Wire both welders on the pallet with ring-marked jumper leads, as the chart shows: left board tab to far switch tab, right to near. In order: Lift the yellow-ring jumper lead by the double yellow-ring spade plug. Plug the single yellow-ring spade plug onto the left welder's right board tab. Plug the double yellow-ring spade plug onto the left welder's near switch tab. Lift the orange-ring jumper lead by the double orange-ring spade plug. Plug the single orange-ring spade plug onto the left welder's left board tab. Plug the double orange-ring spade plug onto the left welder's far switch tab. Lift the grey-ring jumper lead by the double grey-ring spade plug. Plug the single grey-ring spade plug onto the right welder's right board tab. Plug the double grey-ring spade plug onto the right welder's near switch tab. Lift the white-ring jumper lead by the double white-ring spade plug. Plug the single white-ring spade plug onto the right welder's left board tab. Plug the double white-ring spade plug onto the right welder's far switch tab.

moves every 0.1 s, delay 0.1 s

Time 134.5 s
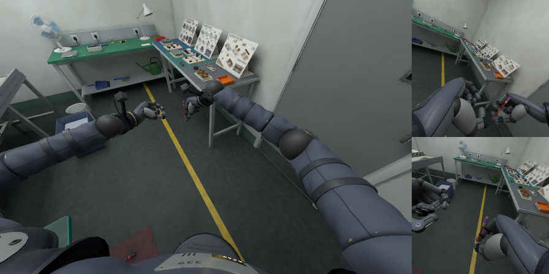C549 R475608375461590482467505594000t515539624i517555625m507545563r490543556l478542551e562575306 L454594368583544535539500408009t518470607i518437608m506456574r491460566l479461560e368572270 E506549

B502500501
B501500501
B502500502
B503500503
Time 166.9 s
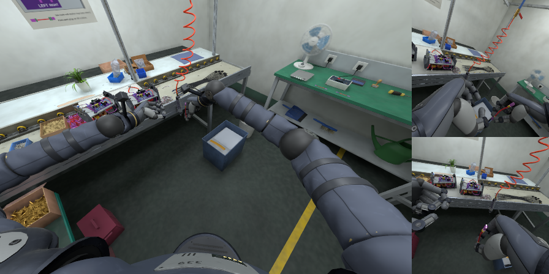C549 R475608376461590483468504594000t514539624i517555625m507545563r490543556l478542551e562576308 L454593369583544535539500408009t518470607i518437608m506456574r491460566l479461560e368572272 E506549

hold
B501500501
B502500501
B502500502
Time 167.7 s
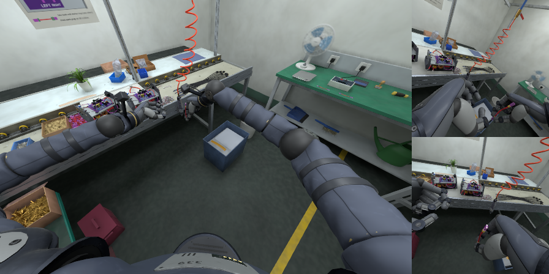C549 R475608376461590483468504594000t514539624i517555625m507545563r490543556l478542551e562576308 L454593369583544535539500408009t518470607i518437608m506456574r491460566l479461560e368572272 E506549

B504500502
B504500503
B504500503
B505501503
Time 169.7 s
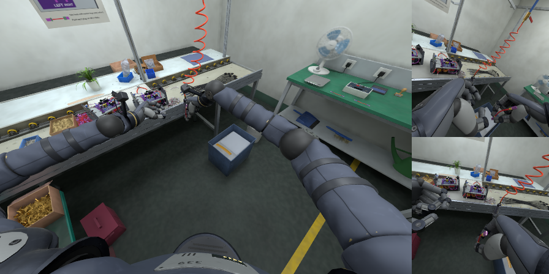C549 R475608376461590483468504594000t514539624i517555625m507545563r490543556l478542551e562576308 L454593369583544535539500408009t518470607i518437608m506456574r491460566l479461560e368572272 E506549

B504500503
B504500503
B504500503
B504500503
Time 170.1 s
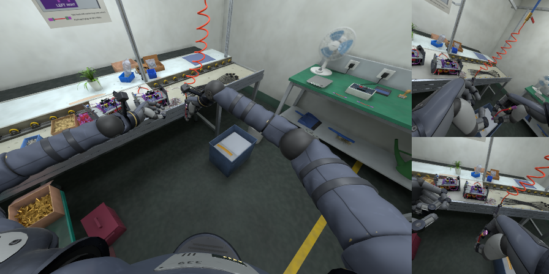C549 R475608376461590483468504594000t514539624i517555625m507545563r490543556l478542551e562576308 L454593369583544535539500408009t518470607i518437608m506456574r491460566l479461560e368572272 E506549

B503500503
B503500502
B502500502
B502500502
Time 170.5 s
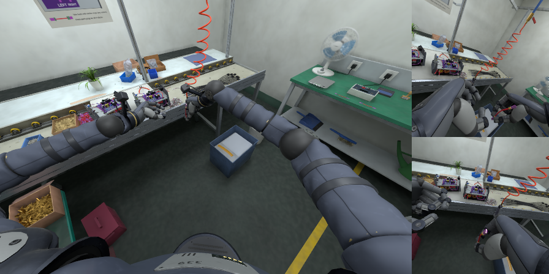C549 R475608376461590483468504594000t514539624i517555625m507545563r490543556l478542551e562576308 L454593369583544535539500408009t518470607i518437608m506456574r491460566l479461560e368572272 E506549

B502500502
hold
B501500501
hold
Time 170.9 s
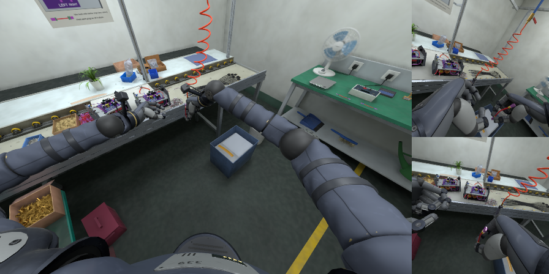C549 R475608376461590483468504594000t514539624i517555625m507545563r490543556l478542551e562575308 L454593369583544535539500408009t518470607i518437608m506456574r491460566l479461560e368572272 E506549

hold
hold
B501500501
hold
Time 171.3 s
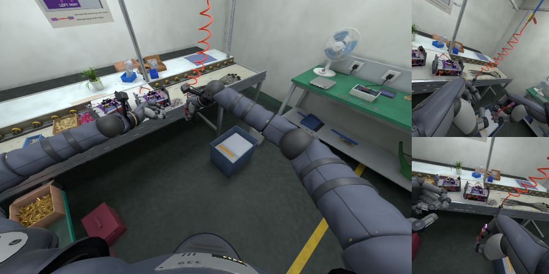C549 R475608376461590483468504594000t514539624i517555625m507545563r490543556l478542551e562576308 L454593369583544535539500408009t518470607i518437608m506456574r491460566l479461560e368572272 E506549

B501500501
B502500501
B502500502
B502500502
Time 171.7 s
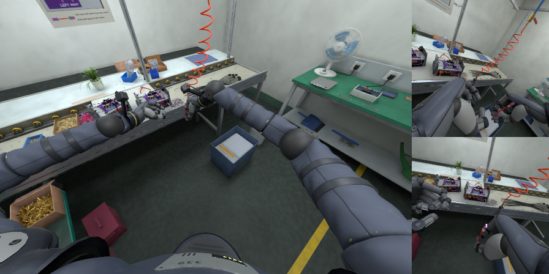C549 R475608376461590483468504594000t514539624i517555625m507545563r490543556l478542551e562576308 L454593369583544535539500408009t518470607i518437608m506456574r491460566l479461560e368572272 E506549

B503501502
B503501502
B503500502
B504501503
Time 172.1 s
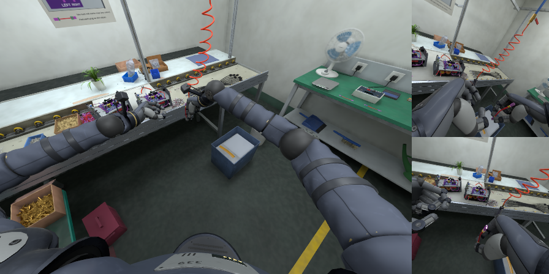C549 R475608376461590483468504594000t514539624i517555625m507545563r490543556l478542551e562576308 L454593369583544535539500408009t518470607i518437608m506456574r491460566l479461560e368572272 E506549

B504501503
B504500502
B504500503
B505501504
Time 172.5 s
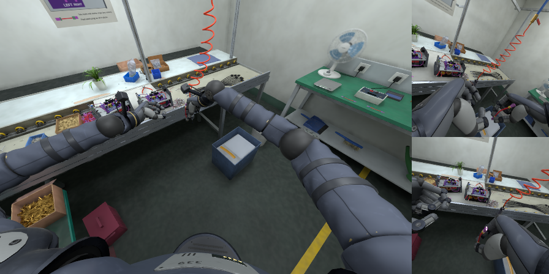C549 R475608376461590483468504594000t514539624i517555625m507545563r490543556l478542551e562576308 L454593369583544535539500408009t518470607i518437608m506456574r491460566l479461560e368572272 E506549

B505501504
B505500503
B505500503
B505500504
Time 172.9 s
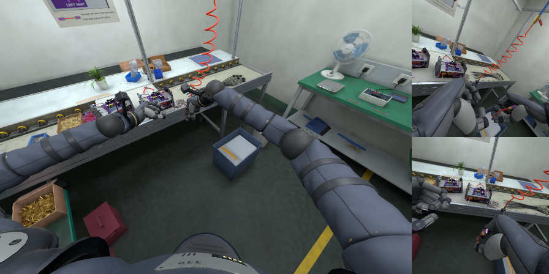C549 R475608376461590483468504594000t514539624i517555625m507545563r490543556l478542551e562576308 L454593369583544535539500408009t518470607i518437608m506456574r491460566l479461560e368572272 E506549

B505500504
B506500504
B506500504
B505500504
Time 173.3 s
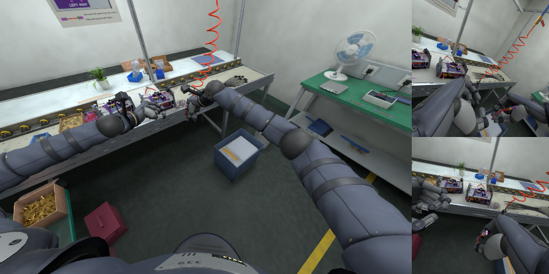C549 R475608376461590483468504594000t514539624i517555625m507545563r490543556l478542551e562576308 L454593369583544535539500408009t518470607i518437608m506456574r491460566l479461560e368572272 E506549

B505500504
B505500504
B505500504
B505500504
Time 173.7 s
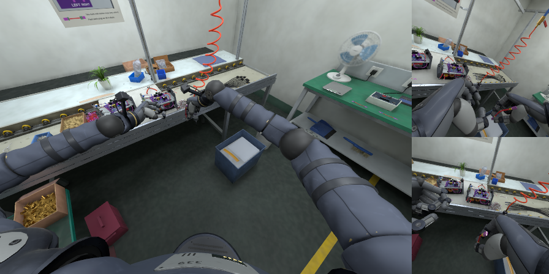C549 R475608376461590483468504594000t514539624i517555625m507545563r490543556l478542551e562576308 L454593369583544535539500408009t518470607i518437608m506456574r491460566l479461560e368572272 E506549

B505500504
B505500504
B505500504
B504500503
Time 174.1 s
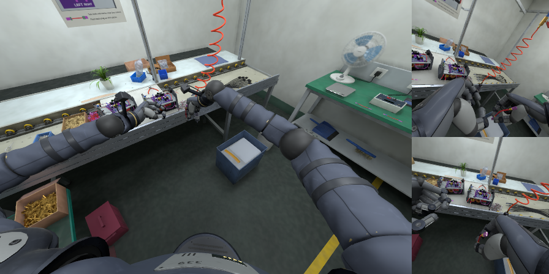C549 R475608376461590483468504594000t514539624i517555625m507545563r490543556l478542551e562576308 L454593369583544535539500408009t518470607i518437608m506456574r491460566l479461560e368572272 E506549

B504500503
B504500503
B503500503
B503500502
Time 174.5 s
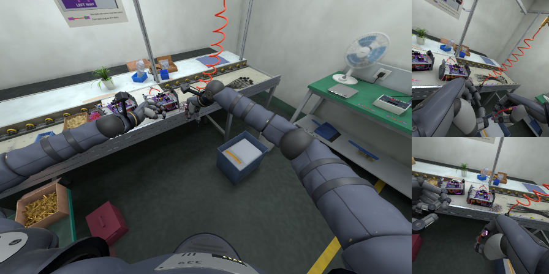C549 R475608376461590483468504594000t514539624i517555625m507545563r490543556l478542551e562576308 L454593369583544535539500408009t518470607i518437608m506456574r491460566l479461560e368572272 E506549

B503500502
B502500502
B502500502
B502500502
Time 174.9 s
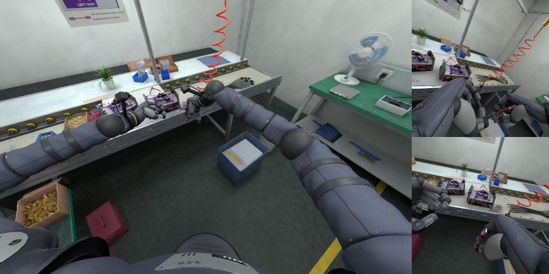C549 R475608376461590483468504594000t514539624i517555625m507545563r490543556l478542551e562575308 L454593369583544535539500408009t518470607i518437608m506456574r491460566l479461560e368572272 E506549

hold
B501500501
hold
hold
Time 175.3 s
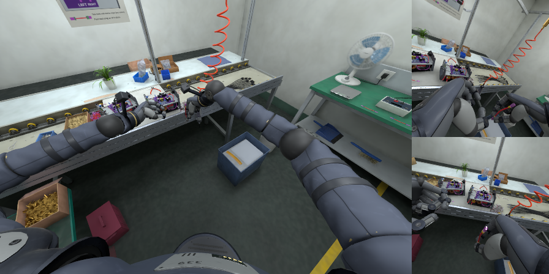C549 R475608376461590483468504594000t514539624i517555625m507545563r490543556l478542551e562576308 L454593369583544535539500408009t518470607i518437608m506456574r491460566l479461560e368572272 E506549

hold
B501500501
hold
B501500501
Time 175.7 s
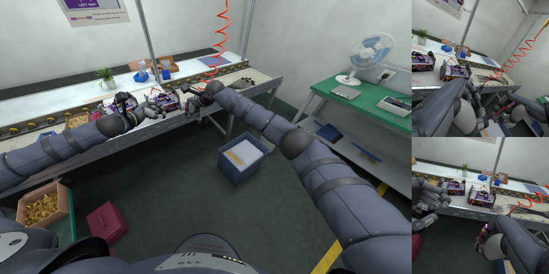C549 R475608376461590483468504594000t514539624i517555625m507545563r490543556l478542551e562576308 L454593369583544535539500408009t518470607i518437608m506456574r491460566l479461560e368572272 E506549

B502500501
B502500502
B502500502
B503500502
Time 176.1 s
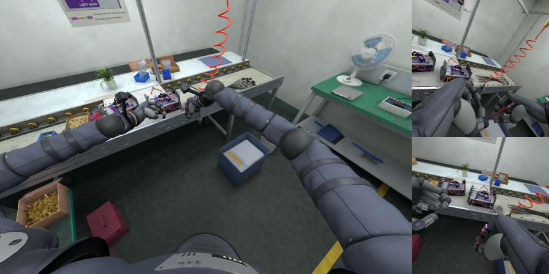C549 R475608376461590483468504594000t514539624i517555625m507545563r490543556l478542551e562576308 L454593369583544535539500408009t518470607i518437608m506456574r491460566l479461560e368572272 E506549

B504500502
B504500503
B503500503
B504501503
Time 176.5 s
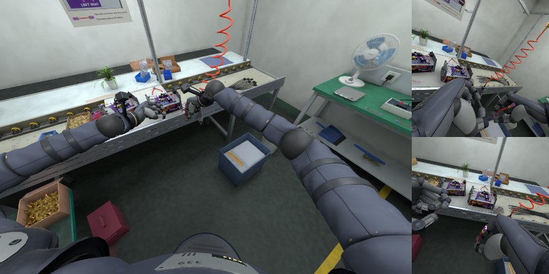C549 R475608376461590483468504594000t514539624i517555625m507545563r490543556l478542551e562576308 L454593369583544535539500408009t518470607i518437608m506456574r491460566l479461560e368572272 E506549

B504501503
B504500503
B505500503
B505501504
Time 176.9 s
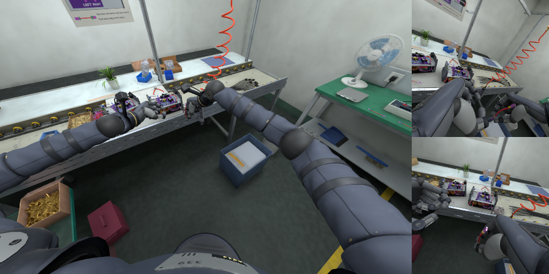C549 R475608376461590483468504594000t514539624i517555625m507545563r490543556l478542551e562576308 L454593369583544535539500408009t518470607i518437608m506456574r491460566l479461560e368572272 E506549

B505501504
B505501504
B505500503
B505500503
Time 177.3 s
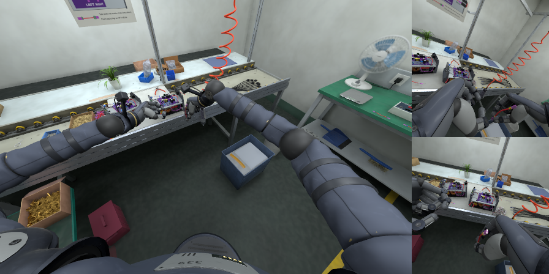C549 R475608376461590483468504594000t514539624i517555625m507545563r490543556l478542551e562576308 L454593369583544535539500408009t518470607i518437608m506456574r491460566l479461560e368572272 E506549

B506500504
B506501505
B505500504
B505500503
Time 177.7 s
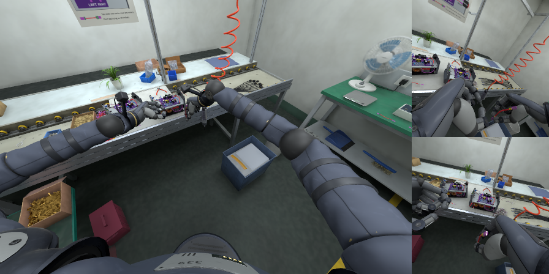C549 R475608376461590483468504594000t514539624i517555625m507545563r490543556l478542551e562575308 L454593369583544535539500408009t518470607i518437608m506456574r491460566l479461560e368572272 E506549

B505500504
B505501504
B505500504
B505500504
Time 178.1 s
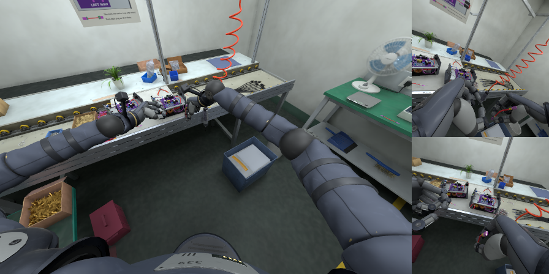C549 R475608376461590483468504594000t514539624i517555625m507545563r490543556l478542551e562576308 L454593369583544535539500408009t518470607i518437608m506456574r491460566l479461560e368572272 E506549

B505500504
B505500503
B504500503
B504500503
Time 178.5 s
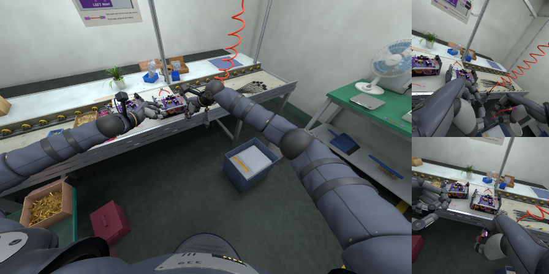C549 R475608376461590483468504594000t514539624i517555625m507545563r490543556l478542551e562576308 L454593369583544535539500408009t518470607i518437608m506456574r491460566l479461560e368572272 E506549

B504500503
B503500503
B503500503
B503500503
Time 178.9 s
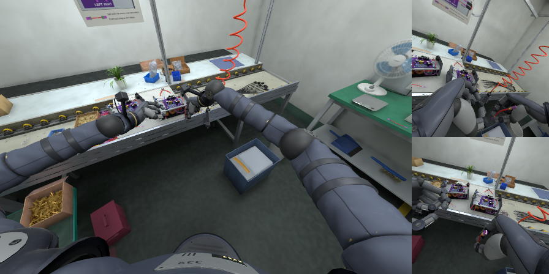C549 R475608376461590483468504594000t514539624i517555625m507545563r490543556l478542551e562575308 L454593369583544535539500408009t518470607i518437608m506456574r491460566l479461560e368572272 E506549

B502500502
B502500501
B502500501
hold
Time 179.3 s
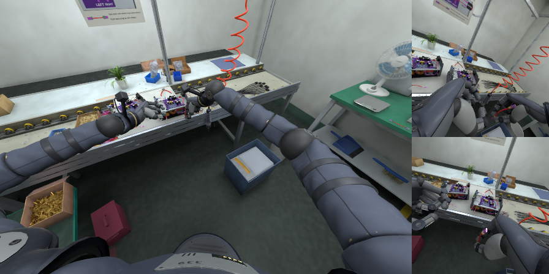C549 R475608376461590483468504594000t514539624i517555625m507545563r490543556l478542551e562576308 L454593369583544535539500408009t518470607i518437608m506456574r491460566l479461560e368572272 E506549

B501500501
hold
hold
hold
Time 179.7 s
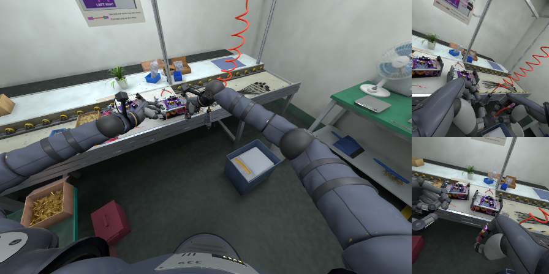C549 R475608376461590483468504594000t514539624i517555625m507545563r490543556l478542551e562576308 L454593369583544535539500408009t518470607i518437608m506456574r491460566l479461560e368572272 E506549

hold
B501500501
B502500502
B502500502
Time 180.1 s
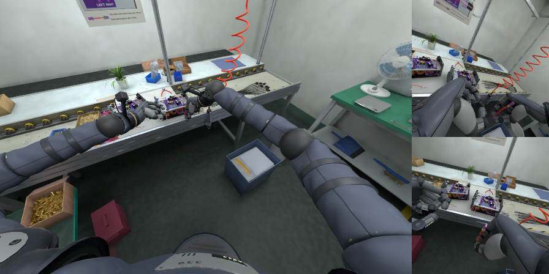C549 R475608376461590483468504594000t514539624i517555625m507545563r490543556l478542551e562576308 L454593369583544535539500408009t518470607i518437608m506456574r491460566l479461560e368572272 E506549

B502500502
B502500502
B503500502
B503500502
